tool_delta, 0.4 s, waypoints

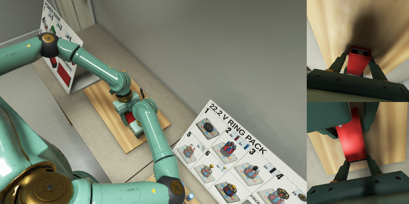R -16 849 414, -4 100 6, 80 -1 60, 50. L -67 847 482, 23 93 -30, 81 -1 59, 66. Base. Camera 878, 3 83 56, 100 -3 0

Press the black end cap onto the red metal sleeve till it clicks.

R500499501500500500485 L491503470500501504500 B500500500
